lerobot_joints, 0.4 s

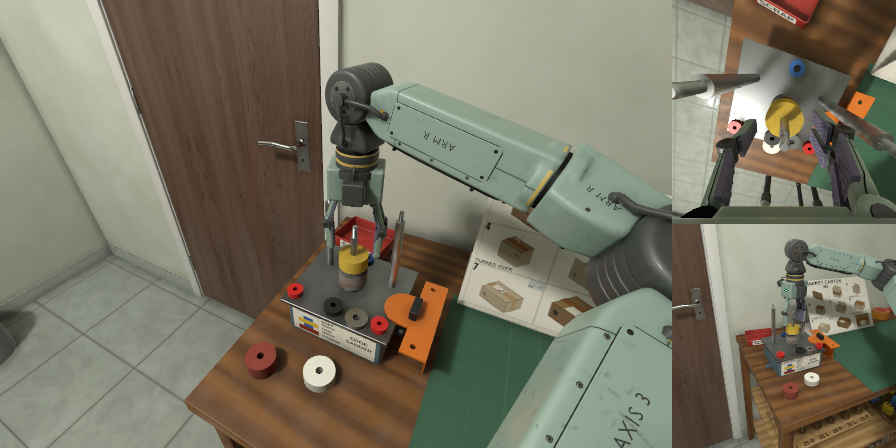R joints 34 111 -74 101 -66 101 60, 659 166 194, 0 0 -100, 21 -98 0, 68. Torso joints 618. Base. Head 22 35. Camera 238 32 544, 76 30 -58, 37 -93 0
{"j1.pos": 33.9, "j2.pos": 111.3, "j3.pos": -73.5, "j4.pos": 100.6, "j5.pos": -65.8, "j6.pos": 101.1, "j7.pos": 60.1, "grip.pos": 57, "t1.pos": 618.0, "forward.pos": 0.0, "left.pos": 0.0, "turn_left.pos": 0.0, "pan.pos": 21.7, "tilt.pos": 35.4}

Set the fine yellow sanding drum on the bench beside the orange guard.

{"j1.pos": 34.3, "j2.pos": 108.7, "j3.pos": -76.4, "j4.pos": 103.4, "j5.pos": -68.2, "j6.pos": 98.2, "j7.pos": 60.5, "grip.pos": 38, "t1.pos": 618.1, "forward.pos": -0.1, "left.pos": 0.0, "turn_left.pos": 0.0, "pan.pos": 21.6, "tilt.pos": 35.4}
